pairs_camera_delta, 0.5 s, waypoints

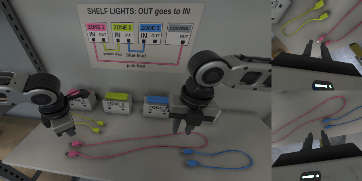R 145 123 351, 0 81 59, 99 7 -9, 28. L -240 141 409, -12 69 71, 55 64 -53, 28. Base. Head -3 36. Camera 451, 0 -81 -59

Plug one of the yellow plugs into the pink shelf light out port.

R: position x=+0 y=+0 z=+0 | L: position x=+48 y=+18 z=+49 rotation rx=+11.3 ry=+34.3 rz=+27.6
